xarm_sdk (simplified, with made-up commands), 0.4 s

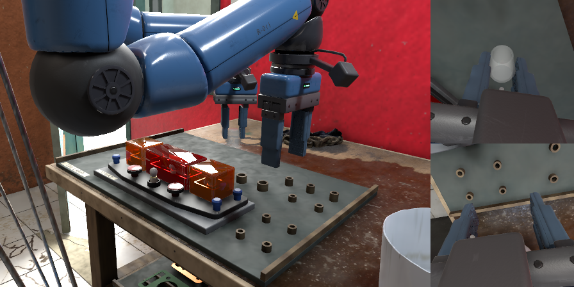R 372 -269 138, 0 0 -100, 100 -10 0, 65. L 563 -39 86, 1 0 -100, 68 -73 1, 29. Base. Camera -122 -510 320, 76 58 -30, 61 -79 3
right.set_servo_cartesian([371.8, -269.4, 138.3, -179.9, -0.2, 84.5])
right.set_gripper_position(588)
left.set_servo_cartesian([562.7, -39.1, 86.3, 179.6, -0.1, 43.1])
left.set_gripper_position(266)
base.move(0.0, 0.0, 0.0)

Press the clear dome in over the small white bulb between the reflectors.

right.set_servo_cartesian([371.3, -269.2, 138.6, -180.0, -0.1, 84.6])
left.set_servo_cartesian([482.4, -36.6, 127.7, 180.1, 0.0, 31.0])
left.set_gripper_position(4)
